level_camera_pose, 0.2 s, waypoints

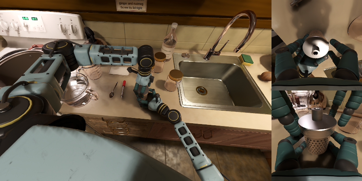R 40 549 335, -66 21 72, 73 0 68, 53, tips 19 -34 130, 19 36 131, -19 36 131, -19 -35 131. L 40 495 340, 1 100 0, 48 0 88, 67, tips 19 41 131, 19 -42 131, -19 -43 131, -19 41 131. Base. Head 27 56. Camera 577, 0 83 55, 100 0 0
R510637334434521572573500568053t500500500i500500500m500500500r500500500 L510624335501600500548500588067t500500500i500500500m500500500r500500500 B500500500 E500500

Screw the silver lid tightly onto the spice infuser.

R510637334434521572573500568038t500531490i500453479m500452479r500547479 L510624335501600500490500600066m500502500r500501500
